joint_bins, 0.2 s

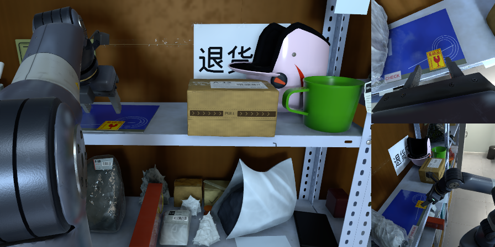R joints -62 -4 75 -13 72 19, 293 335 1361, 48 44 -76, 67 -74 -1, 63. Torso joints 529. Camera 1 -269 1541, 64 70 -33, 73 -68 -1

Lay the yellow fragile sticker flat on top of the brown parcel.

134 134 131 131 117 124 146 128
